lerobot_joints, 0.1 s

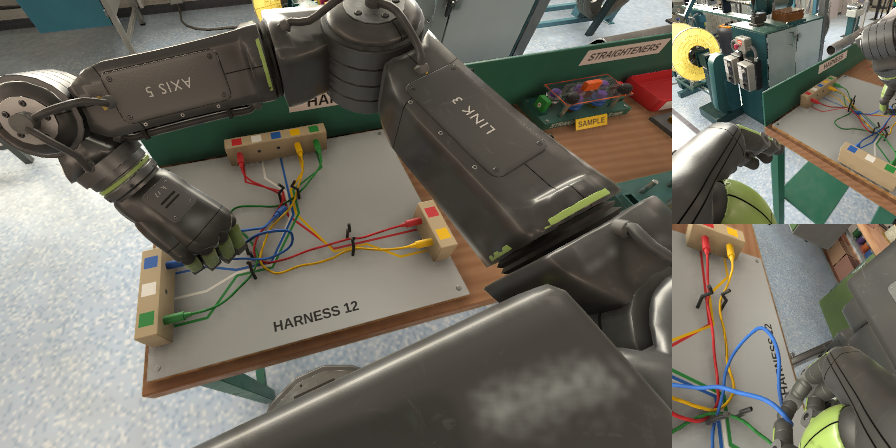R joints 98 -4 -94 82 -56 111 47, 334 44 117, 3 3 -100, -74 -67 -4, 0, tips 18 41 108, 19 51 108, 6 44 69, -10 41 61, -22 40 55. L joints -34 109 31 61 160 -96 -42, 395 457 257, -34 -51 -79, -77 64 -8, 96, tips 15 12 123, 21 -106 124, 4 -106 125, -13 -107 122, -28 -104 102. Torso joints 410. Base. Head -23 57. Camera 87 -23 486, 51 -22 -84, -39 -92 0
{"right_j1.pos": 98.1, "right_j2.pos": -4.5, "right_j3.pos": -94.0, "right_j4.pos": 81.7, "right_j5.pos": -56.4, "right_j6.pos": 110.9, "right_j7.pos": 47.4, "right_grip.pos": 0, "right_thumb_x.pos": 17.7, "right_thumb_y.pos": 40.6, "right_thumb_z.pos": 107.9, "right_index_x.pos": 19.1, "right_index_y.pos": 50.7, "right_index_z.pos": 108.5, "right_middle_x.pos": 6.3, "right_middle_y.pos": 43.8, "right_middle_z.pos": 68.6, "right_ring_x.pos": -9.7, "right_ring_y.pos": 40.9, "right_ring_z.pos": 60.8, "right_little_x.pos": -21.5, "right_little_y.pos": 40.1, "right_little_z.pos": 55.0, "left_j1.pos": -33.6, "left_j2.pos": 108.7, "left_j3.pos": 31.0, "left_j4.pos": 60.9, "left_j5.pos": 159.6, "left_j6.pos": -96.2, "left_j7.pos": -41.6, "left_grip.pos": 100, "left_thumb_x.pos": 15.0, "left_thumb_y.pos": 12.0, "left_thumb_z.pos": 123.1, "left_index_x.pos": 21.1, "left_index_y.pos": -105.7, "left_index_z.pos": 124.2, "left_middle_x.pos": 4.0, "left_middle_y.pos": -106.2, "left_middle_z.pos": 125.3, "left_ring_x.pos": -12.5, "left_ring_y.pos": -106.9, "left_ring_z.pos": 121.5, "left_little_x.pos": -28.1, "left_little_y.pos": -104.4, "left_little_z.pos": 102.2, "t1.pos": 410.2, "forward.pos": 0.0, "left.pos": 0.0, "turn_left.pos": 0.0, "pan.pos": -22.8, "tilt.pos": 56.6}

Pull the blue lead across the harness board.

{"right_j1.pos": 99.2, "right_j2.pos": -4.8, "right_j3.pos": -94.8, "right_j4.pos": 81.8, "right_j5.pos": -55.5, "right_j6.pos": 110.3, "right_j7.pos": 46.9, "right_grip.pos": 0, "right_thumb_x.pos": 18.0, "right_thumb_y.pos": 45.3, "right_thumb_z.pos": 105.4, "right_index_x.pos": 20.0, "right_index_y.pos": 46.6, "right_index_z.pos": 106.2, "right_middle_x.pos": 6.2, "right_middle_y.pos": 43.9, "right_middle_z.pos": 68.9, "right_ring_x.pos": -9.8, "right_ring_y.pos": 41.0, "right_ring_z.pos": 60.7, "right_little_x.pos": -21.1, "right_little_y.pos": 39.6, "right_little_z.pos": 55.8, "left_j1.pos": -33.5, "left_j2.pos": 108.7, "left_j3.pos": 31.0, "left_j4.pos": 60.9, "left_j5.pos": 159.7, "left_j6.pos": -96.2, "left_j7.pos": -41.5, "left_grip.pos": 100, "left_thumb_x.pos": 15.0, "left_thumb_y.pos": 11.9, "left_thumb_z.pos": 123.1, "left_index_x.pos": 21.1, "left_index_y.pos": -105.6, "left_index_z.pos": 124.2, "left_middle_x.pos": 4.0, "left_middle_y.pos": -106.2, "left_middle_z.pos": 125.3, "left_ring_x.pos": -12.6, "left_ring_y.pos": -106.9, "left_ring_z.pos": 121.5, "left_little_x.pos": -28.2, "left_little_y.pos": -104.4, "left_little_z.pos": 102.2, "t1.pos": 409.4, "forward.pos": 0.0, "left.pos": 0.1, "turn_left.pos": 0.0, "pan.pos": -22.7, "tilt.pos": 56.6}
